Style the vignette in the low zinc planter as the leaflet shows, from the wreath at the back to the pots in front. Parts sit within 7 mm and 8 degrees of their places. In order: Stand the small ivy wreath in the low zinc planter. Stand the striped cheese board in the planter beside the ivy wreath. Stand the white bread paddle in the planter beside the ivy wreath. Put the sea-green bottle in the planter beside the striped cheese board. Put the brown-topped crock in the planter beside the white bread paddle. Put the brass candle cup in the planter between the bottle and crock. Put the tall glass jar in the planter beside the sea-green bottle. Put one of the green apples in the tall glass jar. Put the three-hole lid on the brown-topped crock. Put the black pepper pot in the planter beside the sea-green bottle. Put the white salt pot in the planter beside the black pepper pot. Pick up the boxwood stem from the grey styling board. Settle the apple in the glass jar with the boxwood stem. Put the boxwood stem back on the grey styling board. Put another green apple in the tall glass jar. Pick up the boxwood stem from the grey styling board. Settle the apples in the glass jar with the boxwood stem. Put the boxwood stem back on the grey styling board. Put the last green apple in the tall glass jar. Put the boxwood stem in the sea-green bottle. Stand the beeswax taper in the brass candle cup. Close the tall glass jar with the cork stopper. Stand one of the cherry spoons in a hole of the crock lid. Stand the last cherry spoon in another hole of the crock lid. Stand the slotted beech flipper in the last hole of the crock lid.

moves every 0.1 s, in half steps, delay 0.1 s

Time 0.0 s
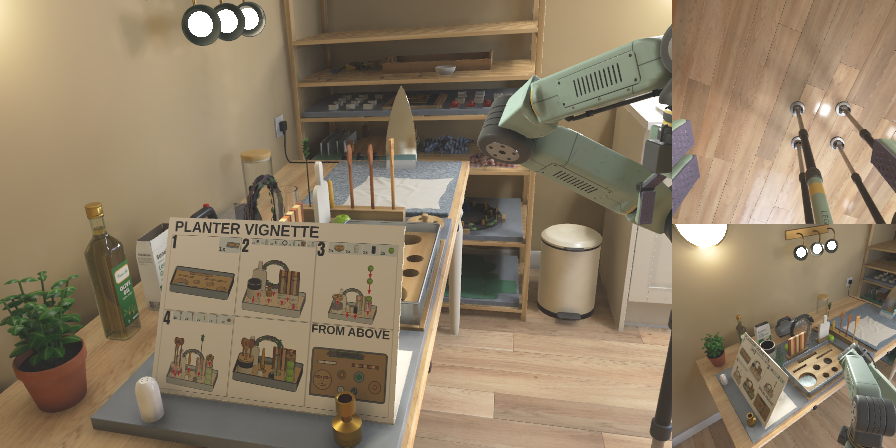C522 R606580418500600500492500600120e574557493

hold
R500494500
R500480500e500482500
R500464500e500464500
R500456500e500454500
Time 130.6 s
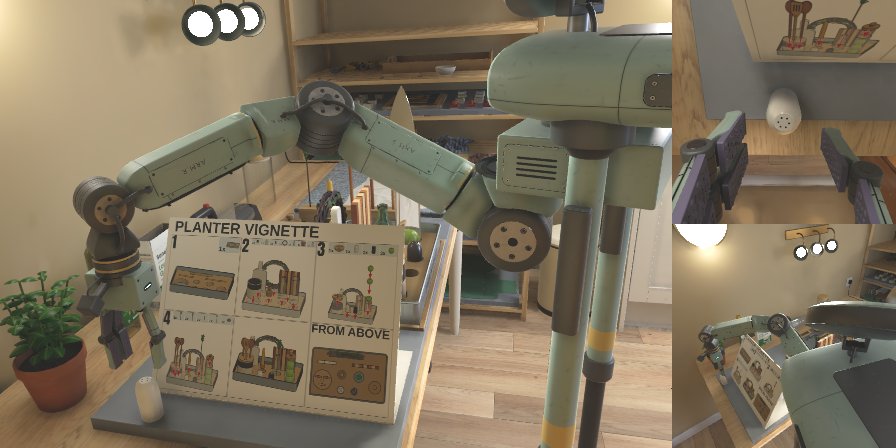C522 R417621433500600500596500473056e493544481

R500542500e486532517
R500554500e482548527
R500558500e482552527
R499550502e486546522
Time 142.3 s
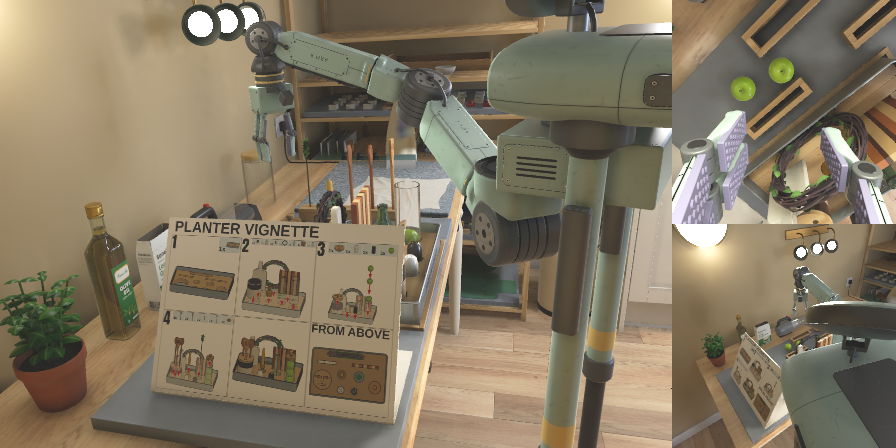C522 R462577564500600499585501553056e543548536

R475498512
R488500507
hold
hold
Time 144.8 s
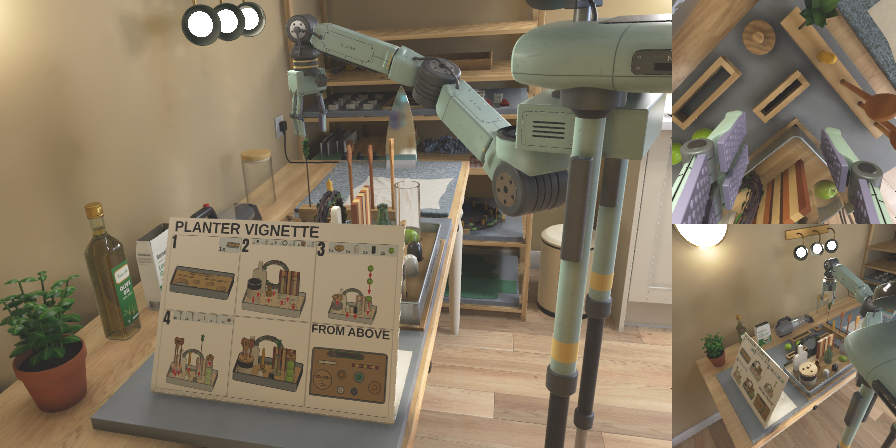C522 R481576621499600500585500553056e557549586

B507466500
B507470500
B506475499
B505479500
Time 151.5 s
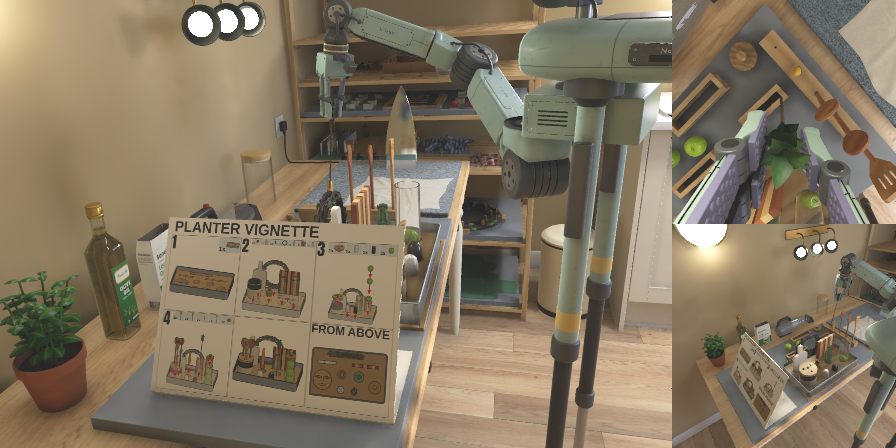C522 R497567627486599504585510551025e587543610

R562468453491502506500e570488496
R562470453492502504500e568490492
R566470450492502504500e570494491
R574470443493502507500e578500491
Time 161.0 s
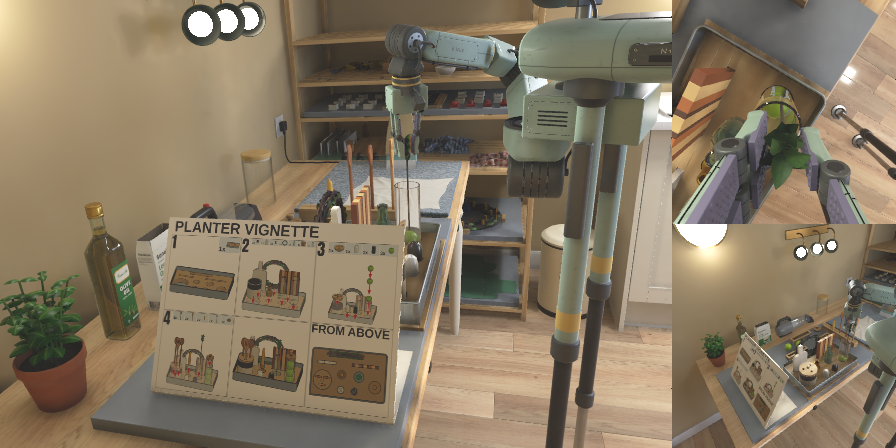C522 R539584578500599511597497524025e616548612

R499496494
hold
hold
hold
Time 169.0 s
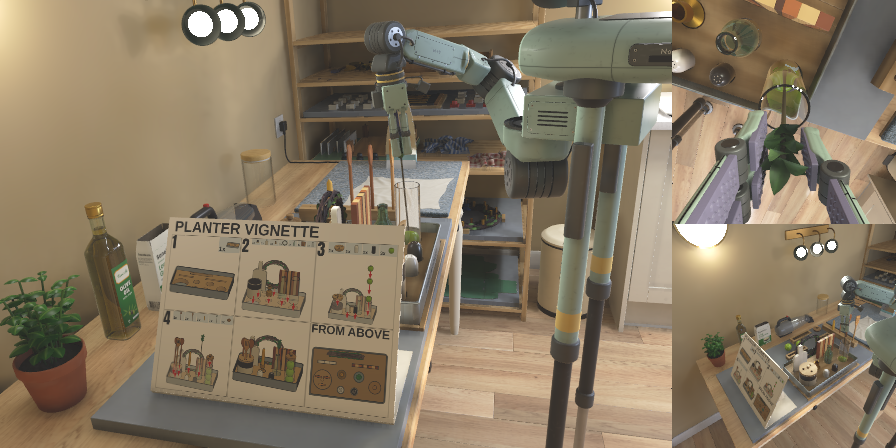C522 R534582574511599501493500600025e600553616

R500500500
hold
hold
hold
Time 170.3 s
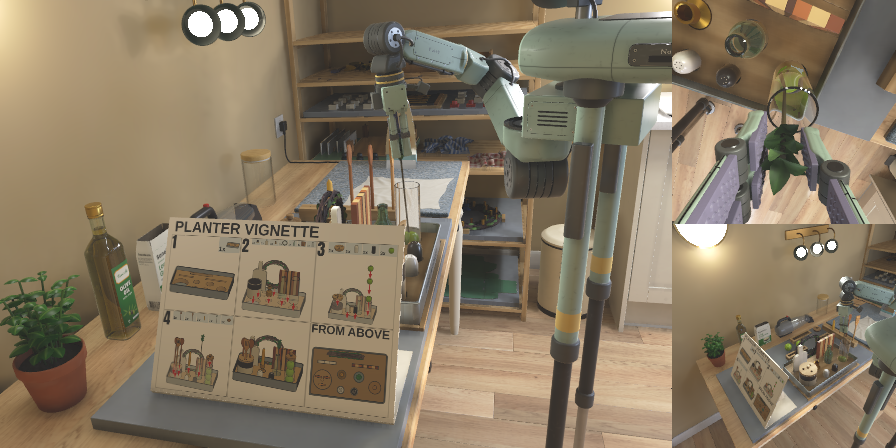C522 R534582572511599500493500600025e599553616

hold
hold
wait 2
R501502503e506496499
R501504503
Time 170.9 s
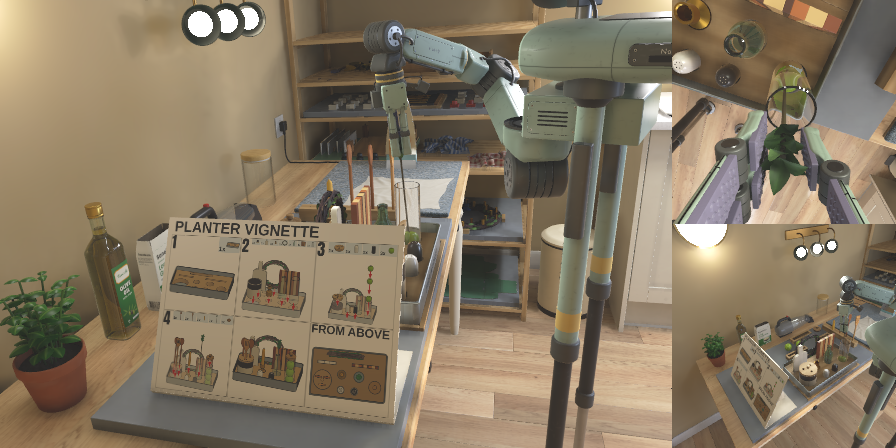C522 R534581572511599500493500600025e599553616

R501504503
R500504500
R499504497
R499504494
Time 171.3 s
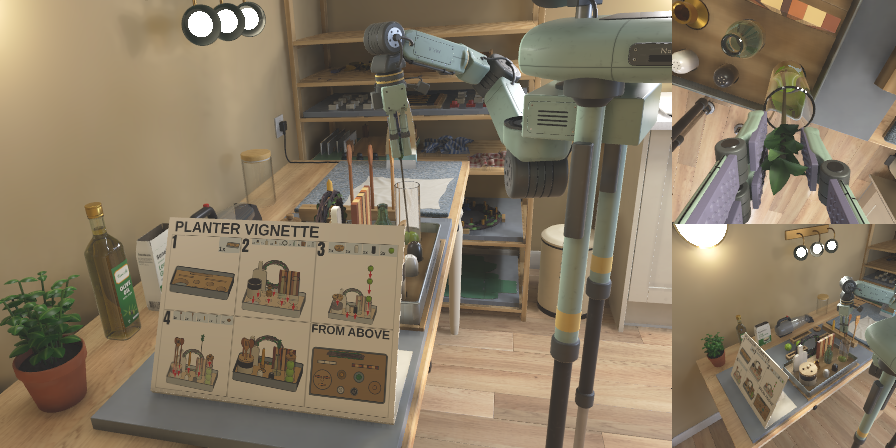C522 R534582573511599501493500600025e600553616

R499504494
R499504494
hold
hold
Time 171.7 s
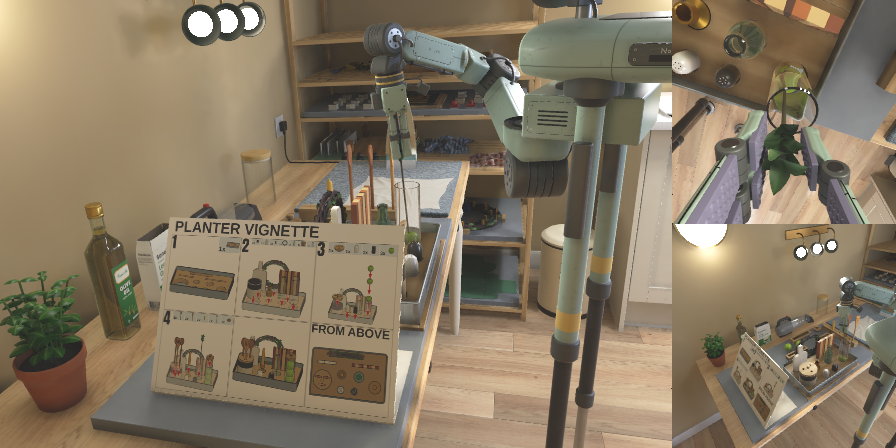C522 R534582572511599501493500600025e599552616

hold
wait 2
R500498500
R501494503
R504492512501500503500
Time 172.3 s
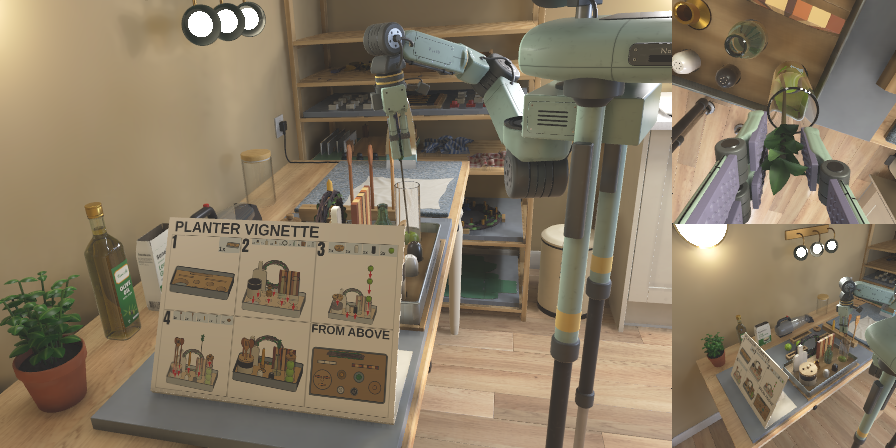C522 R534582572511599501493500600025e599552616

R507496522504500505500
R510502525
R509508523503500502500
R504510519503500502500
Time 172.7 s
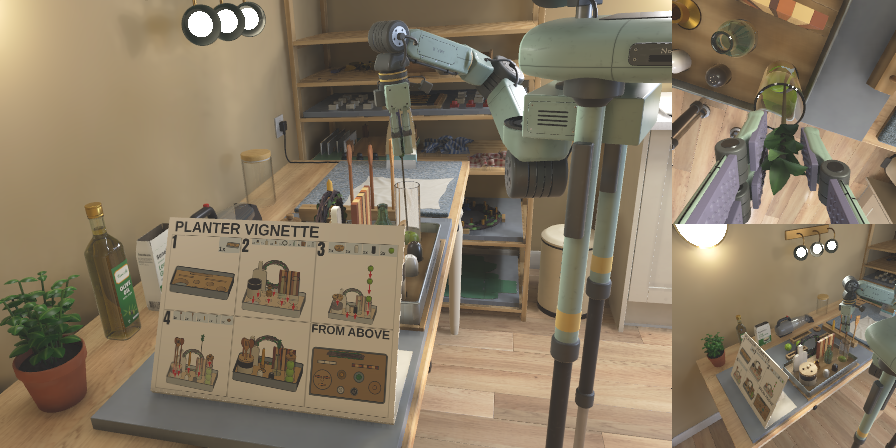C522 R535582576508600502493499600025e602554616

R503508514
R502506511
R501504510
hold
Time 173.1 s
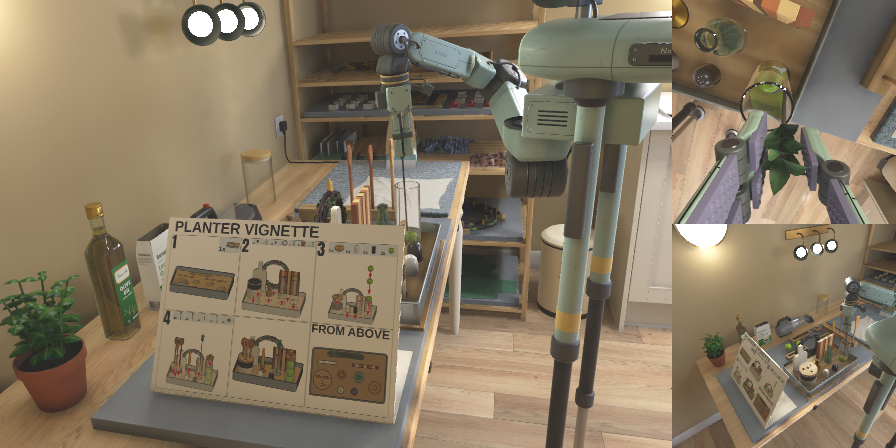C522 R536583579507600503493497600025e604556617

hold
hold
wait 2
R503492499502502501500
R507484497501506503500e514486493
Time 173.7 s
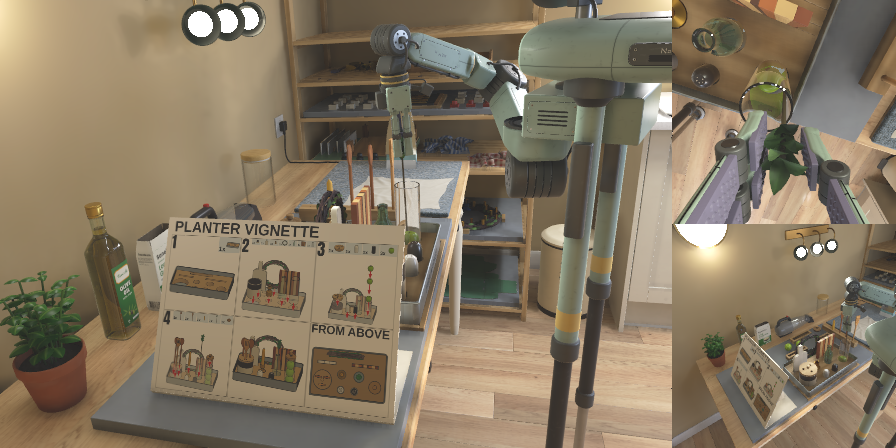C522 R536583579507600503493497600025e604557617

R509474497498512506500
R511466498494518508500
R514458500492524509500
R518450502491530511500
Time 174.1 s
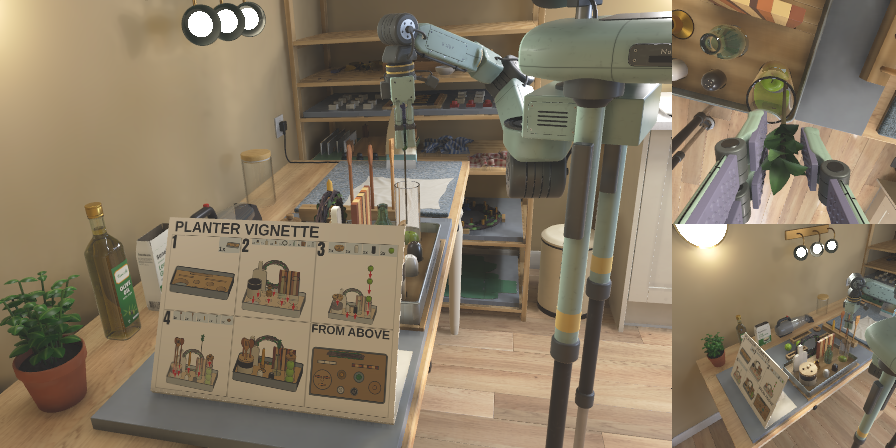C522 R538577579503600500503499600025e608554616

R521446502488534511500
R522446503488534511500e545482482
R522448507488534511500e548484481
R522452510486532510500e544490484
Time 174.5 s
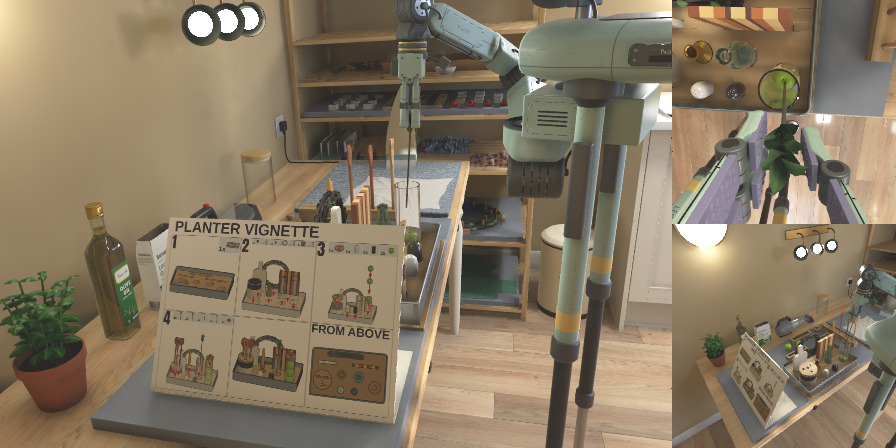C522 R542566580493600493527509596025e617551613

R526454512486532510500
R524458514487530508500
R523462513487526508500
R519468510488522507500
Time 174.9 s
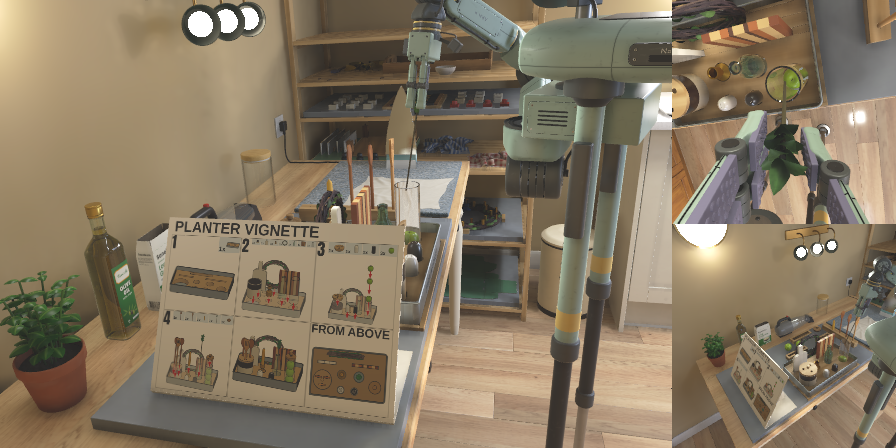C522 R547556582484598485547521586025e627550610

R513476509489518505500
R508482506493514503500
R502484508496510502500
R491488511497506501500e499488494
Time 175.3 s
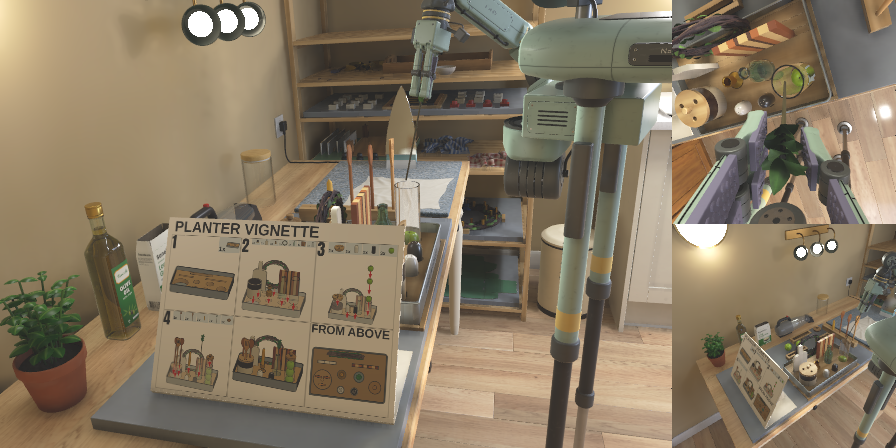C522 R550551584478596482556528578025e631550608

R470492523498506499500
R451496537501512498500e460488510
R436500549504520498500
R430504555505530496500
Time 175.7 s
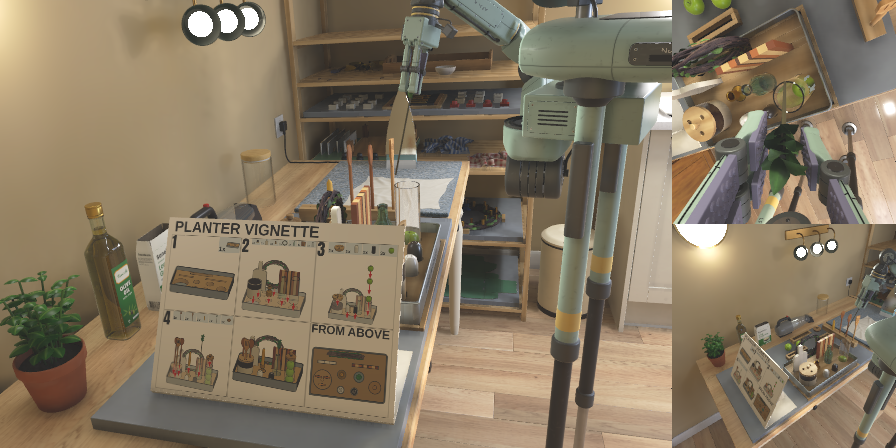C522 R542549590478596482562528573025e627547608

R426506557504536493500e446478502
R423508559504538493500
R419512561504538493500
R421514558503538495500
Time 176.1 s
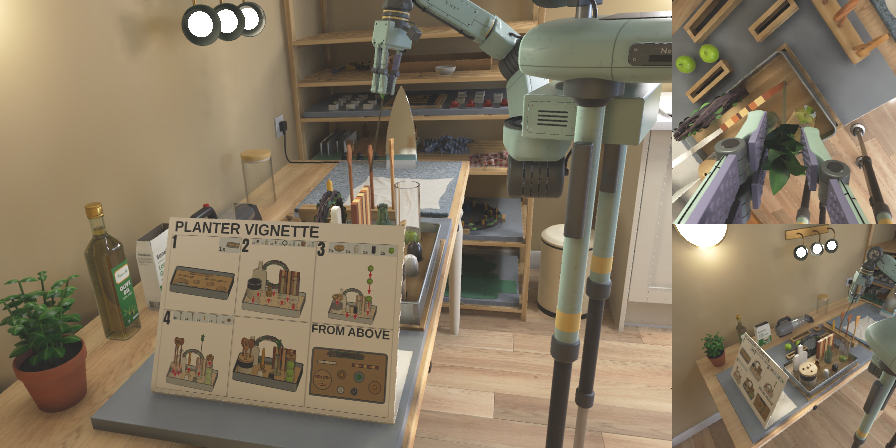C522 R527551602480597489580523556025e615543609

R420522552503538495500e431492503
R419530550502538494500e422506509
R423538547502538494500e426508506
R425542549501540491500
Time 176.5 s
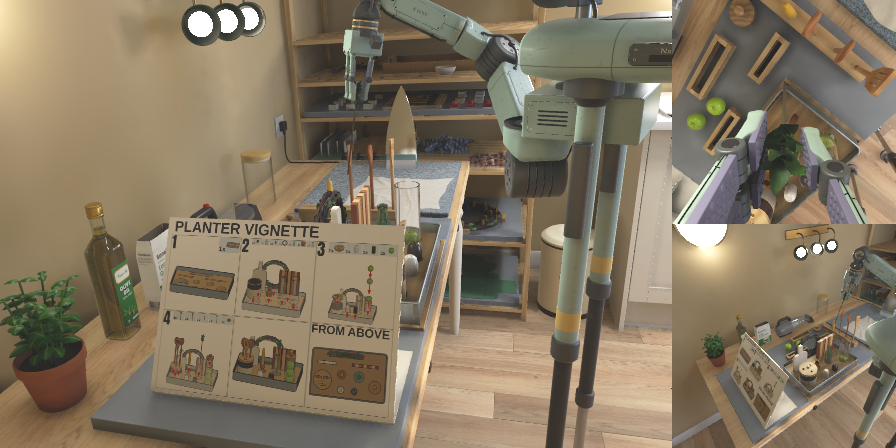C522 R510556613483598495593518532025e600540609

R430542552501538491500
R429542556500538493500
R431542560500538493500
R434542560500538493500
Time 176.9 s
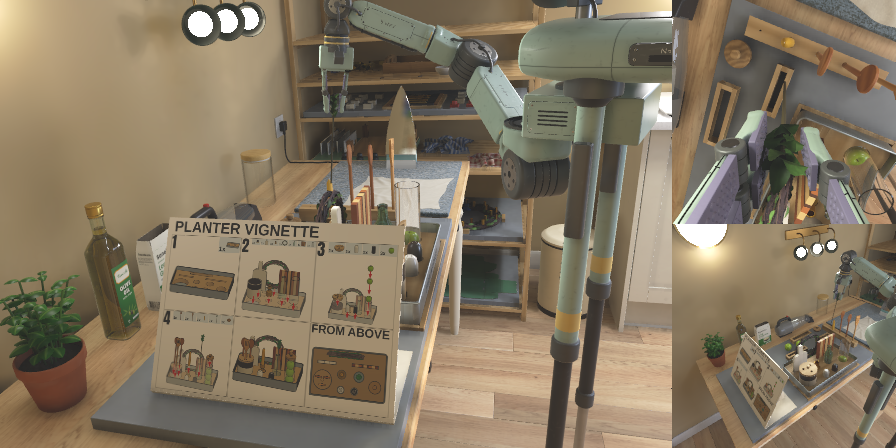C522 R495564624489599498599511505025e583542608

R435542558500536493500
R438544557500536493500
R444546552500530493500
R451548545501524496500
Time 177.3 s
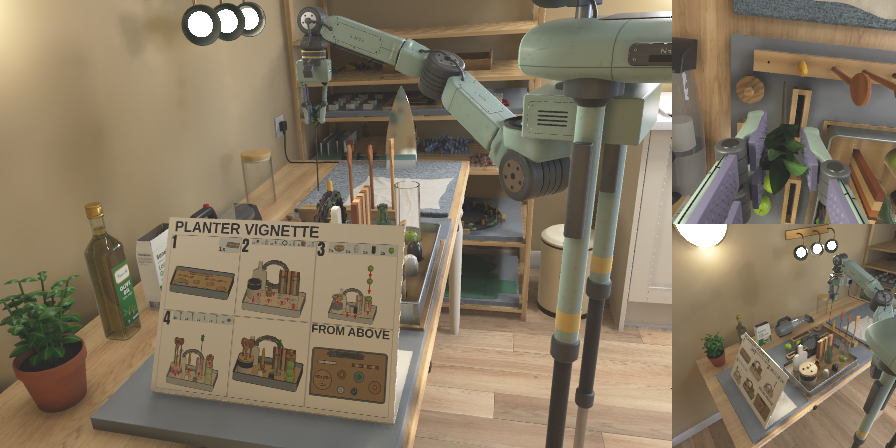C522 R482573636495600498598505479025e563547604

R464546533501514498500
R476542522501508498500
R487530513
R494520506
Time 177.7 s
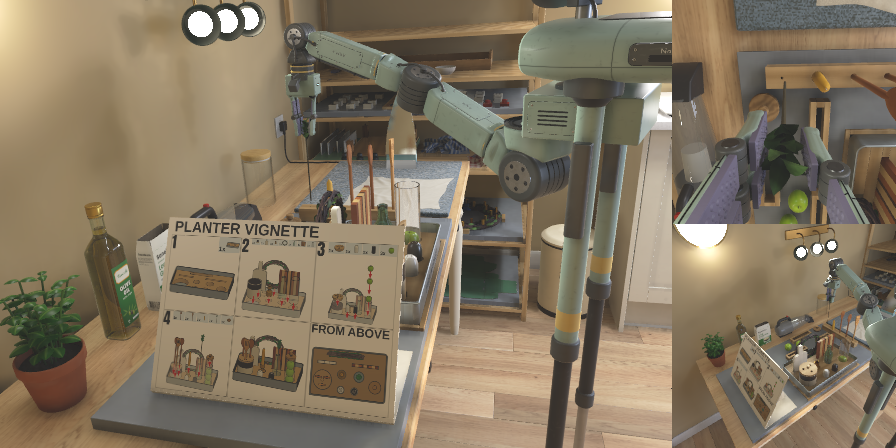C522 R475582642497600498595502470025e549553598

hold
R500504500
hold
hold
hold
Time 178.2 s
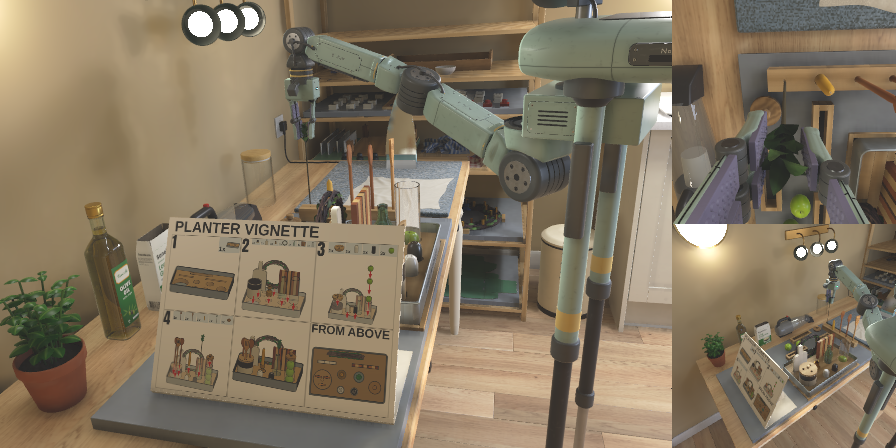C522 R474584642497600499595503470025e549554599

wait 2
R499504502
R499508502
R499510502
R499510502
R499510502
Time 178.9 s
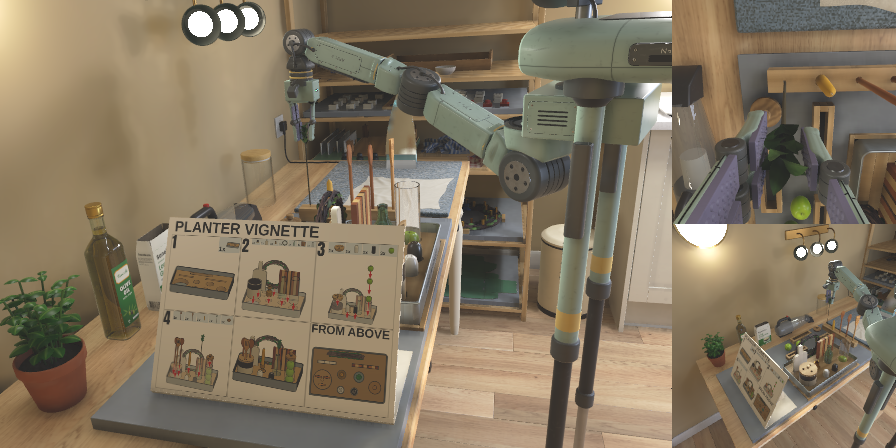C522 R474585643497600499595503470025e549555599

R500508500
R500506500
hold
hold
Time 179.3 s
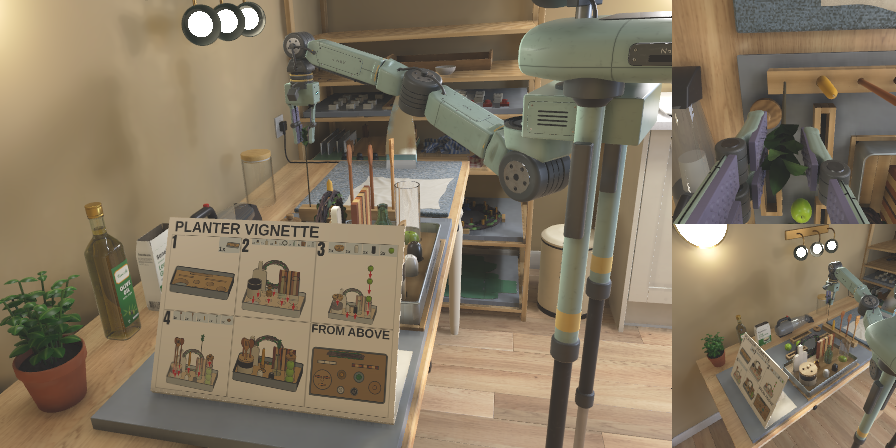C522 R474587643497600499595503470025e550556600

hold
R500506500
R500514500
R497524501
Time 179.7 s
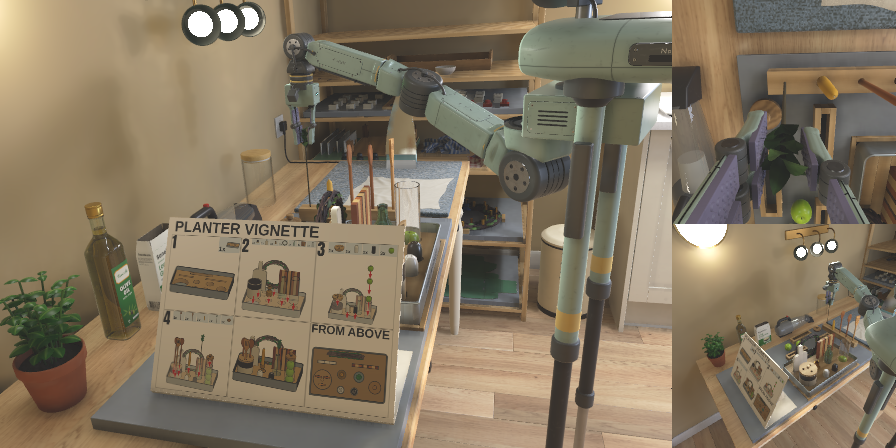C522 R474588643497600499595503470025e550556601

R499530502
R499530502
R499526502
R497518501497500501500
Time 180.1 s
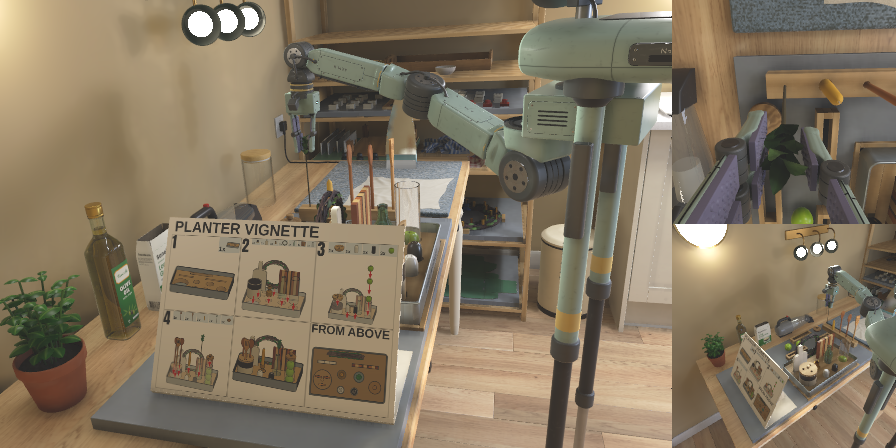C522 R474594643497600499595502470025e552558603

R497512501
R500506500
hold
R500500500
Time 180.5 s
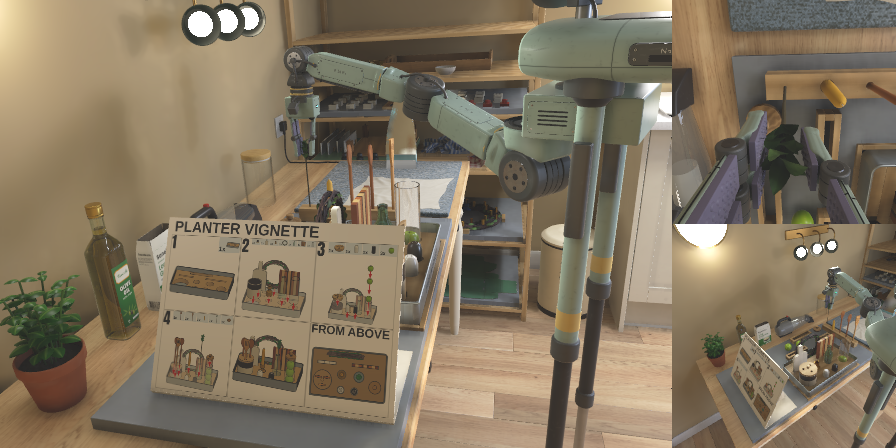C522 R474596643497600498595502470025e552559604

hold
hold
hold
R500500500500500500525
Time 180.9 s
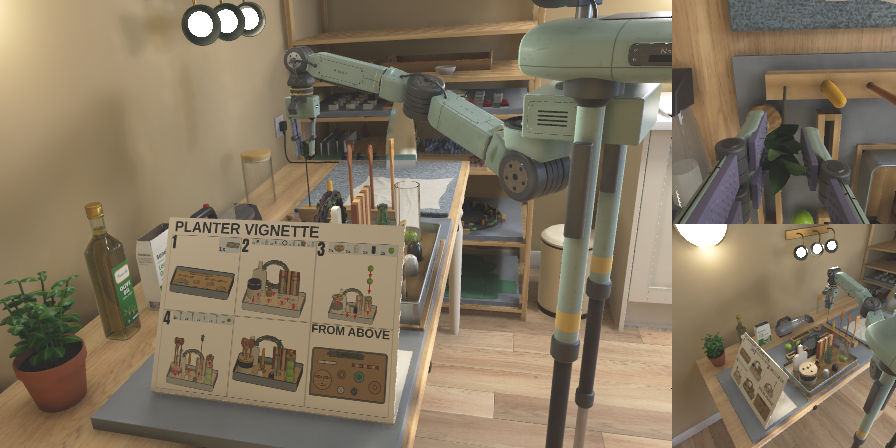C522 R474596643497600498595502470025e552559604

hold
hold
hold
hold
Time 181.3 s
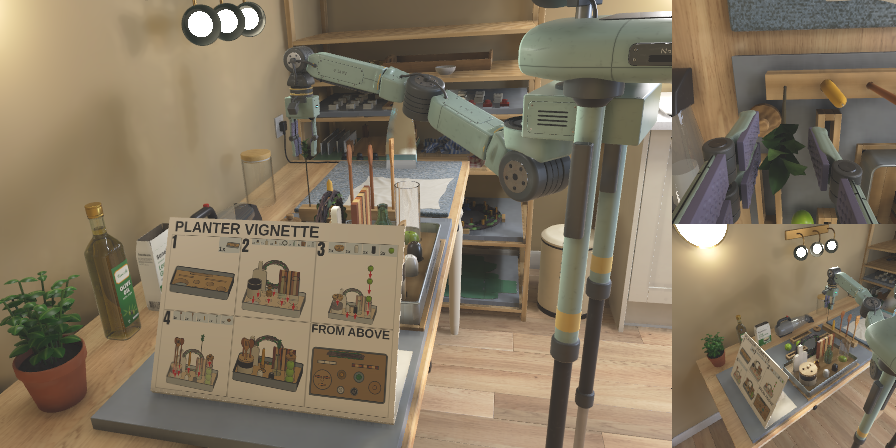C522 R474596643497600498595502470041e552559604

hold
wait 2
R497500491500500500522
R490502479
R480508458500498500500
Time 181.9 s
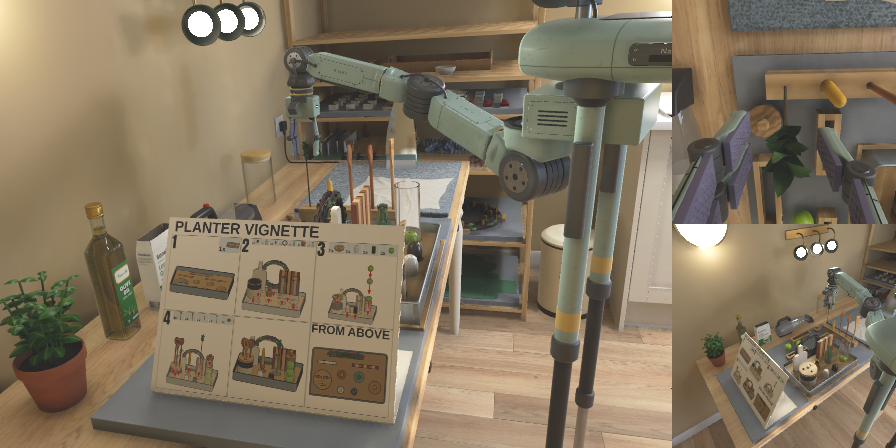C522 R473596642497600498595502470051e553559604

R470514440500496500500
R463522422500494500500
R457526412500492500500
R457528405501490498500
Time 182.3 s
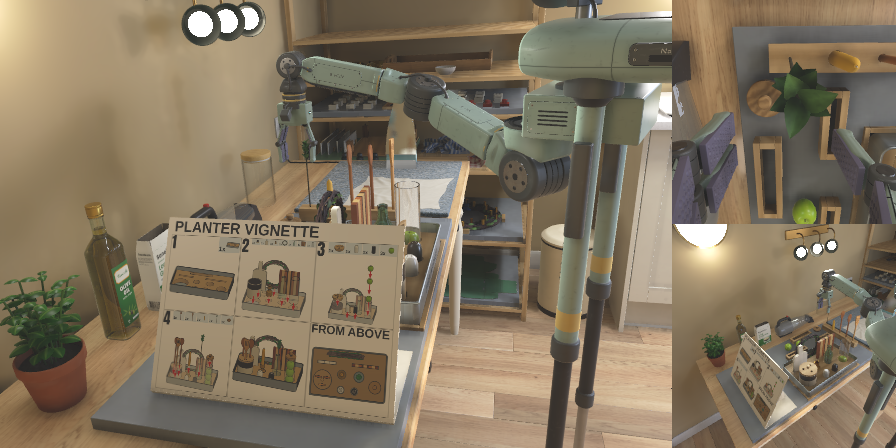C522 R468599631497600498596502472072e553560604

R459528403501490498500
R461530403500490500500
R464530402500490500500
R476526402500490500500
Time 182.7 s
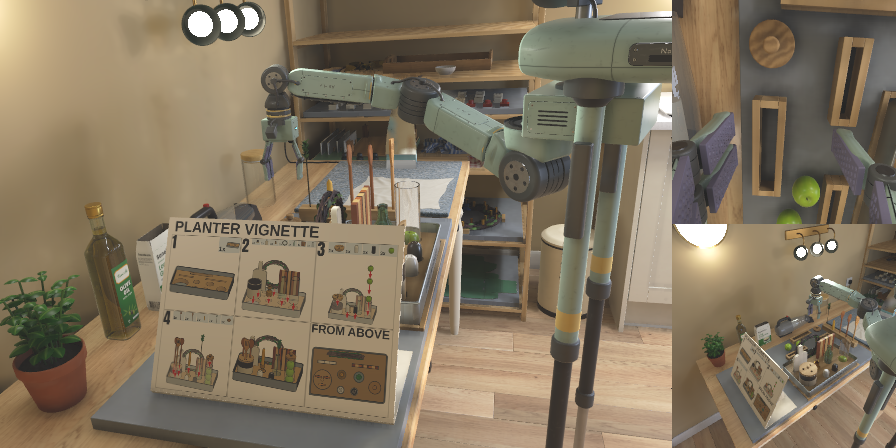C522 R459605610498600499598502479072e549561602

R484524405500490500500
R487524400500490500500
R485524399498490499500
R483526395498490499500e472500477
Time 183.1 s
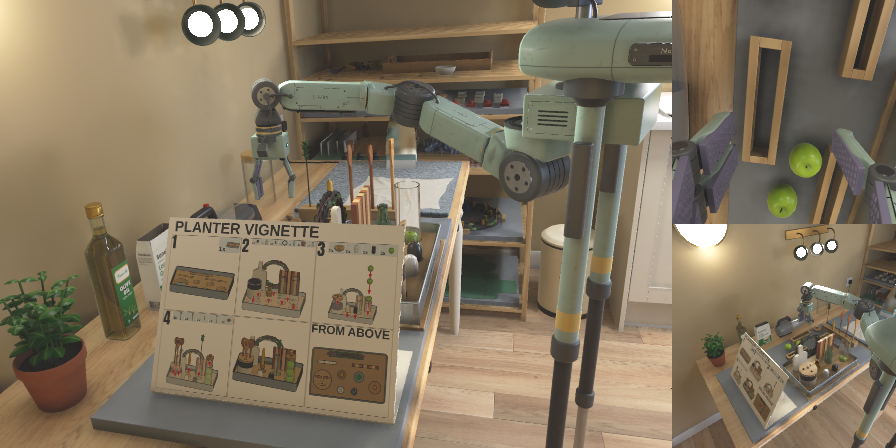C522 R455611589499600500599501486072e545562600

R481526394500490500500
R481526399500490500500
R480528403501490498500
R481532413501492498500
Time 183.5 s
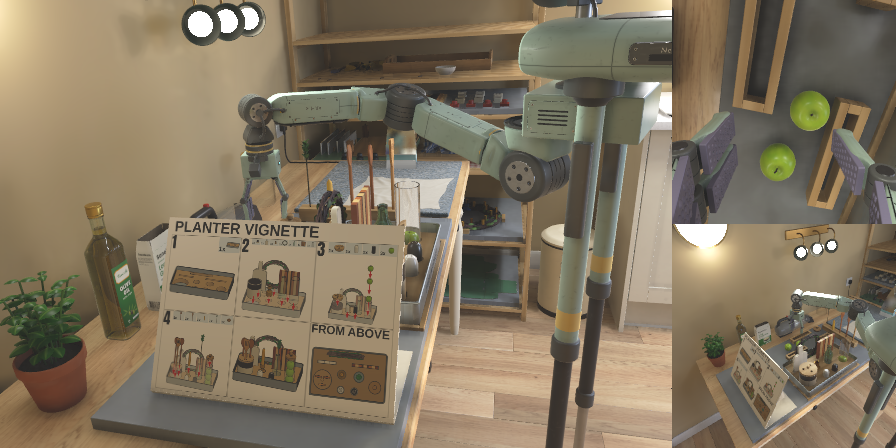C522 R451616567499600500600501494072e538563594

R485536425500494500500
R490538443
R494536462
R496530481
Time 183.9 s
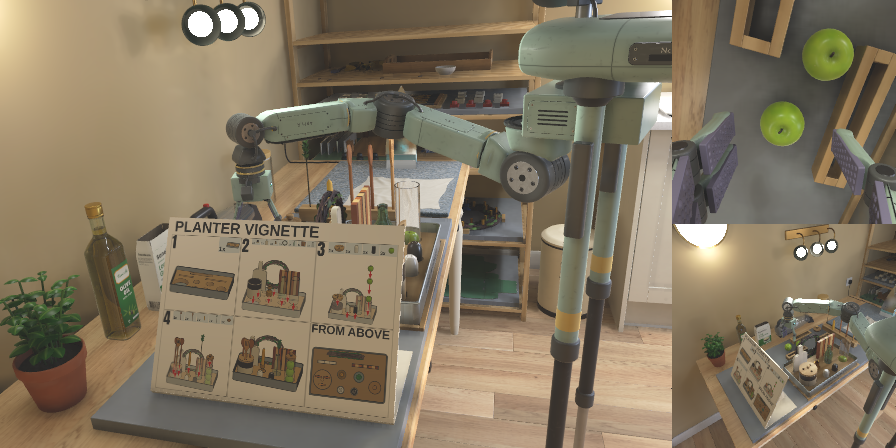C522 R448624551500600500600500498072e531566587

R498520492
R499510497
hold
hold
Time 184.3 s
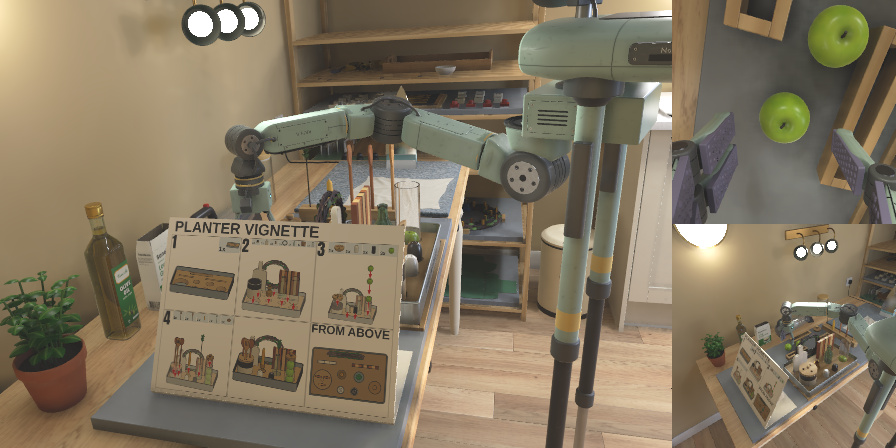C522 R448628548500600500600500498072e530568587

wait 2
R500508500
R500520500500502500500
R502536501500504500500
R502546501500506500500
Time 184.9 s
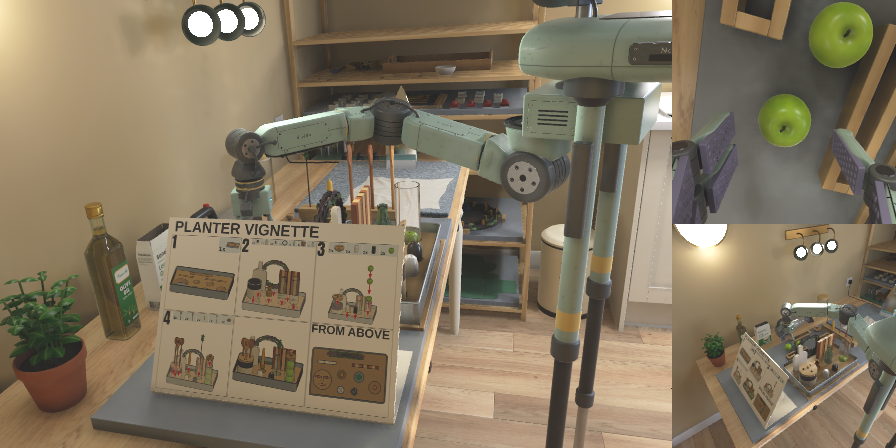C522 R448631548500600500600500497072e530569587

R502550501
R500544500500502500500
R500530500
R500518500
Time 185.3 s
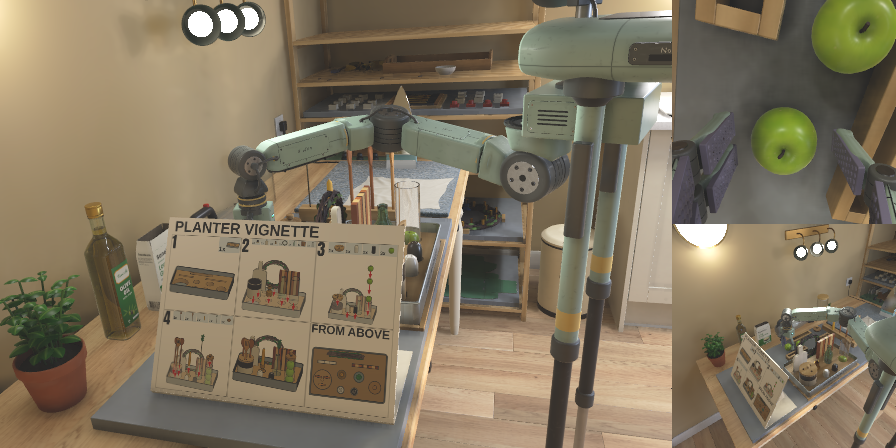C522 R448641548500600500600500495072e529574588

R500510500
hold
hold
R500498500500500500463
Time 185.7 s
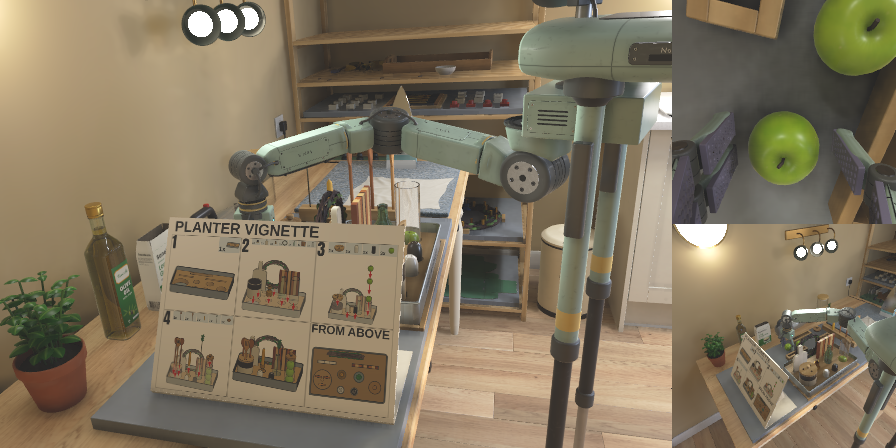C522 R448643548500600500600500495072e529575588

hold
hold
hold
hold
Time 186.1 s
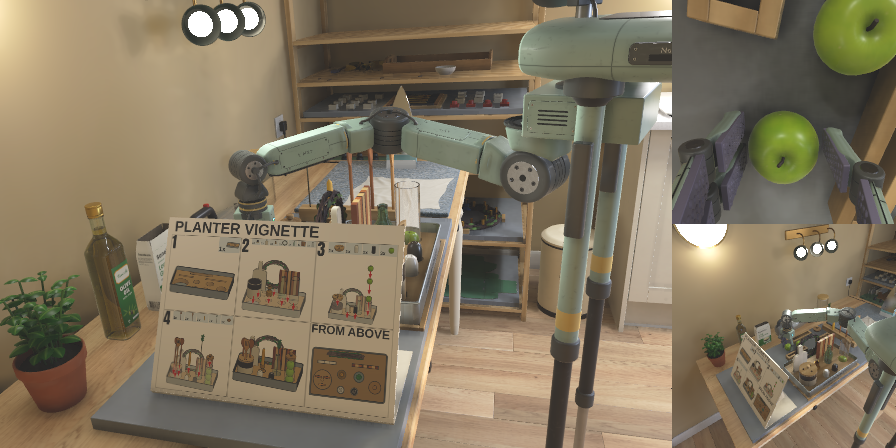C522 R448642548500600500600500495054e529575588

hold
hold
hold
hold
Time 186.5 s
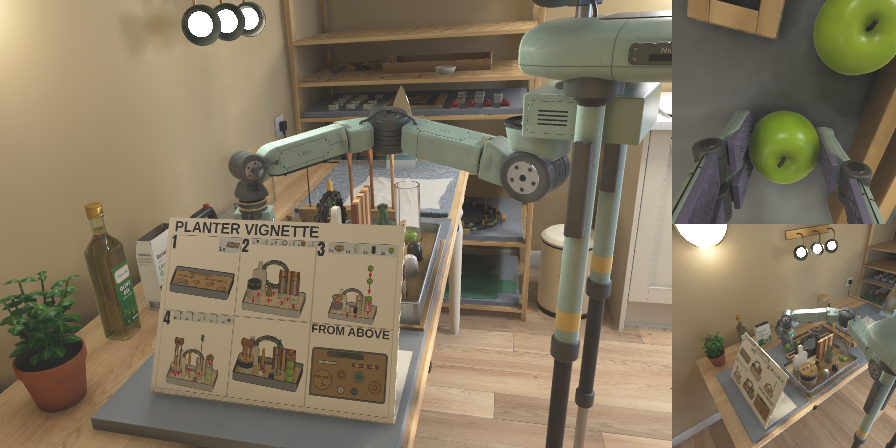C522 R448642548500600500600500495046e529575588

hold
hold
hold
R500490500
R500476500
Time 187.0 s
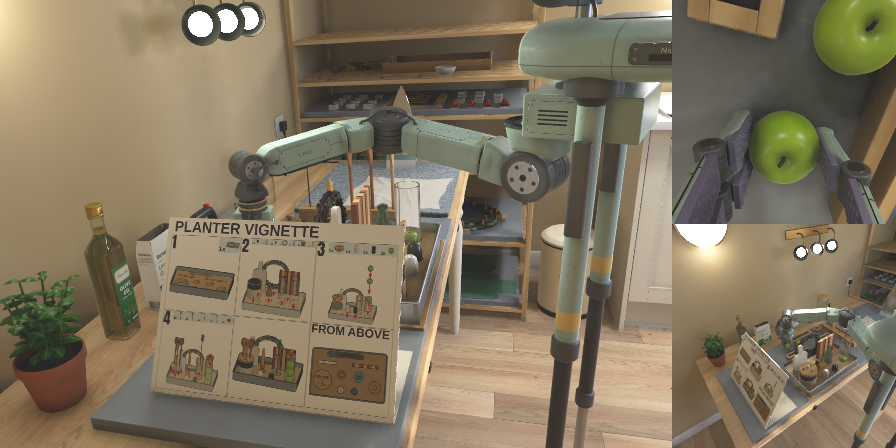C522 R448642548500600500600500495045e529575588

R500450500
R502430501500498500500
R506410502500494500500
R509398504500490500500
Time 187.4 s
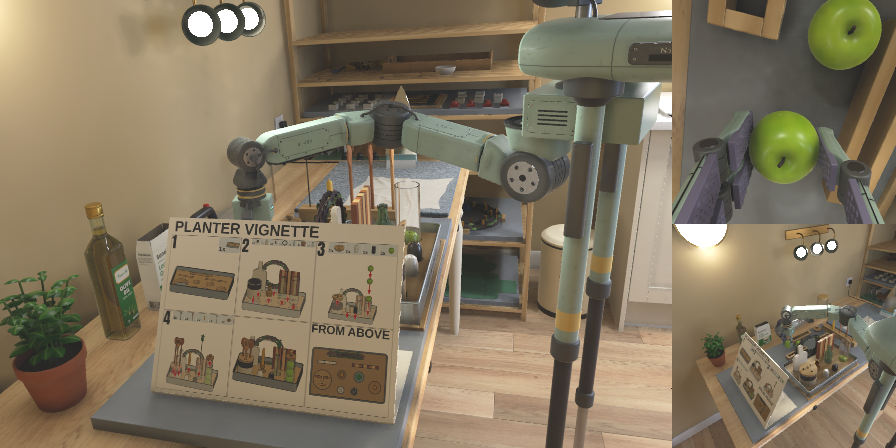C522 R448633548500600500600500496045e530570587

R513392506500486500500
R518394509500486500500
R527400513501486498500
R538404518499484497500
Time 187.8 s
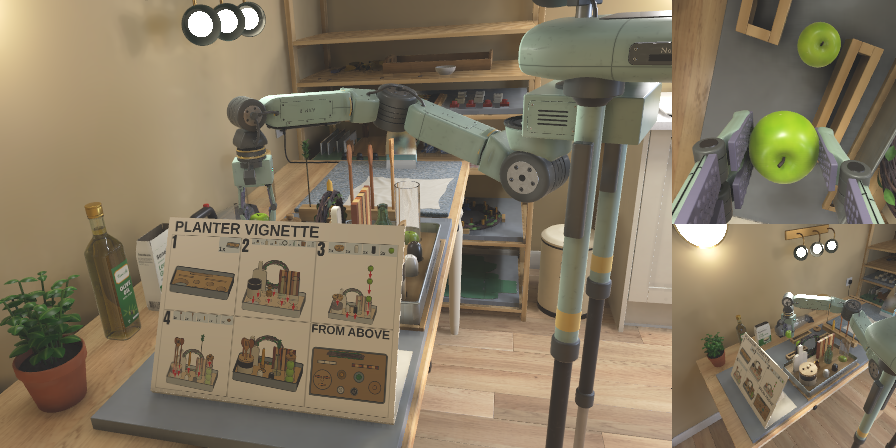C522 R451611550499600500600501504045e533560587

R548420525499484497500
R559438530500486500500
R571462535500488500500
R581480541499488497500
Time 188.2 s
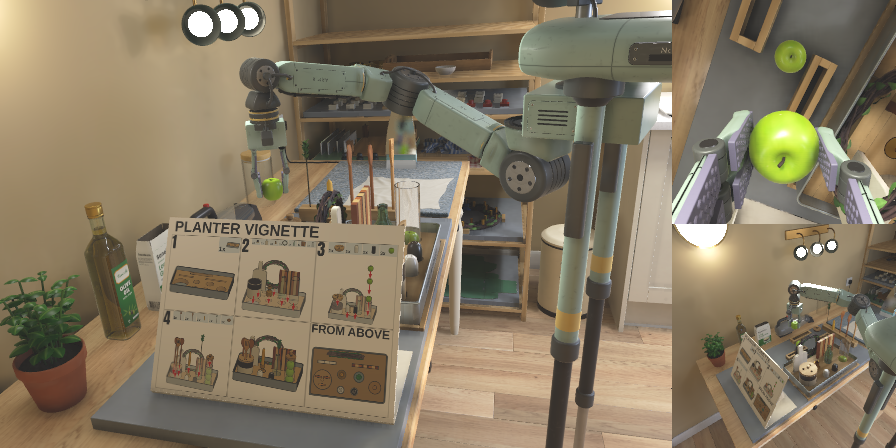C522 R461593555499600500599501516045e542552591

R590492545499486497500
R596498547499486497500
R599500546499486497500
R598502541499486497500
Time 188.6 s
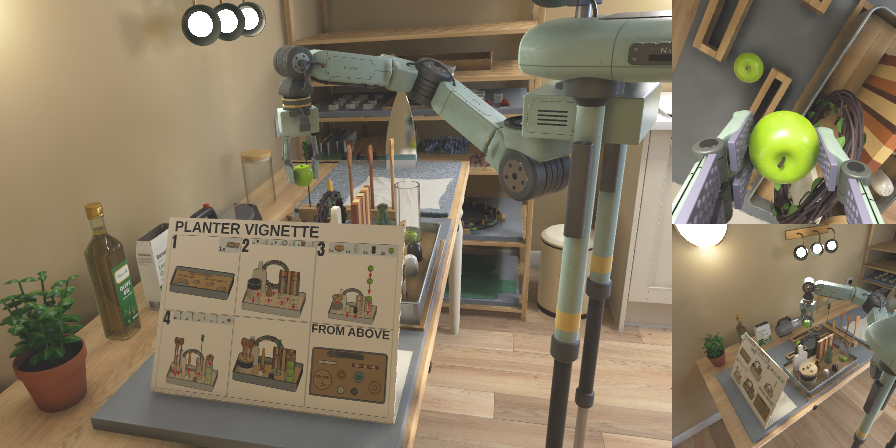C522 R479590564499600500597501525045e558550603

R596502532498486499500e590504538
R597500523498486499500
R603500518499486497500
R605502515499484497500
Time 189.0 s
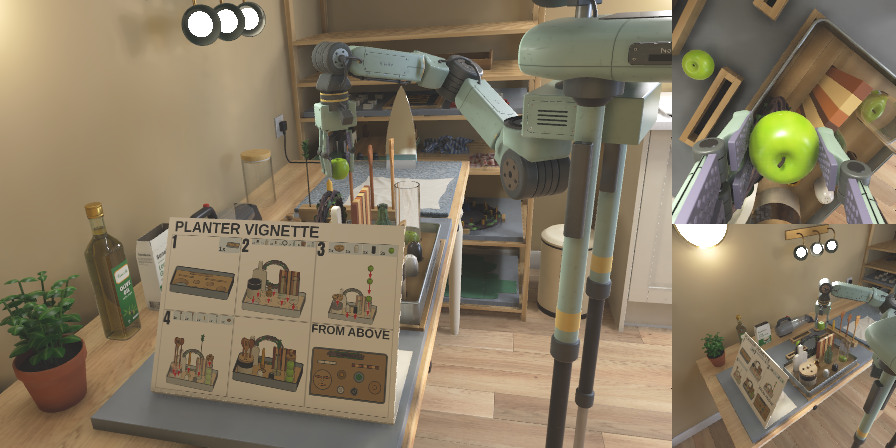C522 R500590571499600500594501535045e578551612

R608502511499484497500
R605502512499486497500
R593506508499490497500
R579510507499494497500
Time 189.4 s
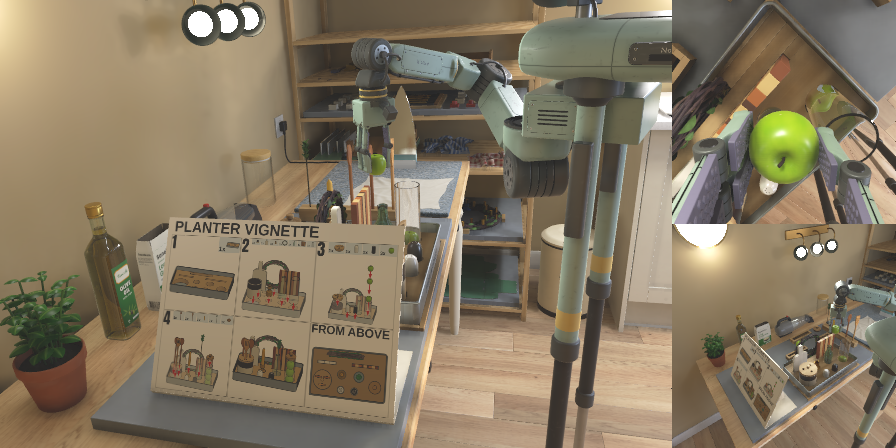C522 R522590574499600500589501545045e597556617

R562514505e569506497
R547516505498498499500e567488486
R529516503e545490489
R512514501
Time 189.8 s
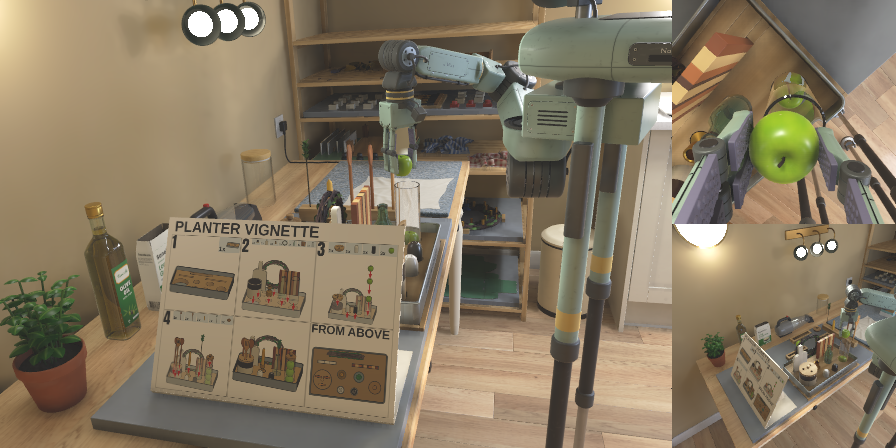C522 R536592575500600500588500548045e612557617

R502510501
hold
hold
hold
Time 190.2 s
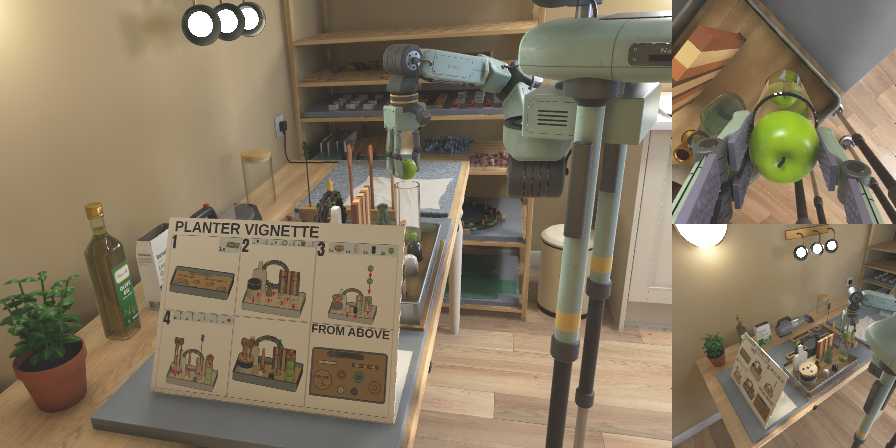C522 R537594576500600500587500548045e614558617

R500500500
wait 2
R501508498
R502516497
R501524498
R500526500
